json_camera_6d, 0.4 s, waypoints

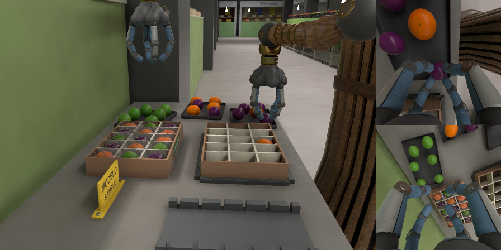R -127 -235 1211, 1 96 28, 28 27 -92, 56, tips 0 -38 179, 38 0 179, 0 38 179, -38 0 179. L 287 -40 1282, 1 96 29, 82 -17 55, 33, tips 0 27 178, 27 0 179, 0 -26 178, -26 0 178. Camera 1195, 0 -96 -28
{"right": {"position": [-0.127, -0.235, 1.211], "rotation": [0.959, -0.087, 0.269, 0.283, 0.268, -0.921], "gripper": 0.056, "thumb": [0.000, -0.038, 0.179], "index": [0.038, 0.000, 0.179], "middle": [0.000, 0.038, 0.179], "ring": [-0.038, 0.000, 0.179]}, "left": {"position": [0.287, -0.040, 1.282], "rotation": [-0.575, -0.228, 0.786, 0.818, -0.172, 0.548], "gripper": 0.033, "thumb": [0.000, 0.027, 0.178], "index": [0.027, 0.000, 0.179], "middle": [0.000, -0.026, 0.178], "ring": [-0.026, 0.000, 0.178]}}

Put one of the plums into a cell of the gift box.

{"right": {"position": [-0.127, -0.235, 1.210], "rotation": [0.959, -0.086, 0.270, 0.283, 0.269, -0.921], "gripper": 0.056, "thumb": [0.000, -0.037, 0.179], "index": [0.037, 0.000, 0.179], "middle": [0.000, 0.037, 0.179], "ring": [-0.037, 0.000, 0.179]}, "left": {"position": [0.287, -0.054, 1.278], "rotation": [-0.584, -0.220, 0.782, 0.812, -0.171, 0.558], "gripper": 0.018, "thumb": [0.000, 0.020, 0.175], "index": [0.015, 0.001, 0.173], "middle": [0.000, -0.016, 0.173], "ring": [-0.016, 0.000, 0.173]}}
